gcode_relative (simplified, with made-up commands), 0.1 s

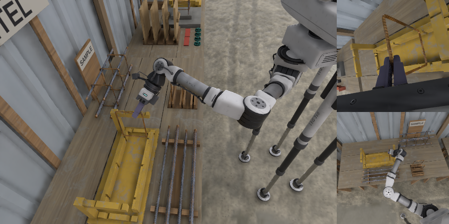R 917 33 224, 65 32 -69, -26 -76 -60, 5. Base. Camera 857 624 873, -9 -66 -75, -98 20 -7

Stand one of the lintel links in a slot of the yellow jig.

G91 G1 X1.0 Y-0.2 Z-4.5 A-1.0 B0.2 C0.0 S0.0
